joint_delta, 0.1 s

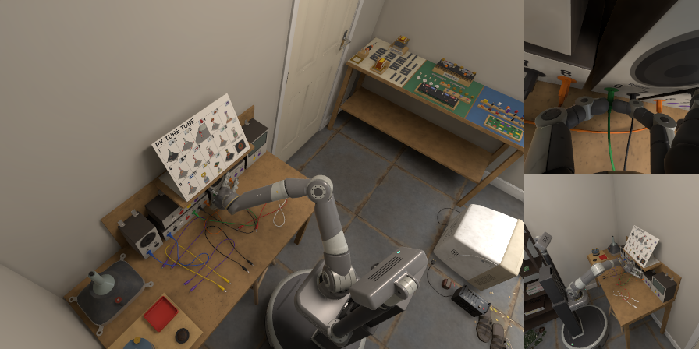R joints 35 46 59 102 97 -59 -13, 782 1 48, 65 -25 -72, 7 -92 38, 4, tips 0 -17 158, 30 126 155, 0 11 160, -30 125 156. Torso joints 533. Camera 117 593 1460, 33 -49 -81, -77 -63 7

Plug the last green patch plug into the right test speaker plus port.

R498503499496498500499496t500519487i500500500m500471478r500501500
